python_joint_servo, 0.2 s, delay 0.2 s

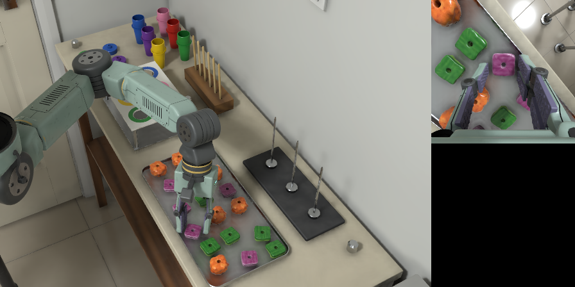R joints -54 88 82 122 76 90 53, 602 -96 30, -13 -21 -97, -85 52 0, 45. Torso joints 605. Base. Camera 421 -857 1049, 21 68 -70, 95 -30 -1
arm.servo_j([-0.945, 1.534, 1.423, 2.125, 1.324, 1.568, 0.925])
arm.gripper.move(0.045)
torso.move(0.605)
base.move(0.000, 0.000, 0.000)

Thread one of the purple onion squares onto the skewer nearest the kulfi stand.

arm.servo_j([-0.946, 1.532, 1.428, 2.126, 1.330, 1.565, 0.925])
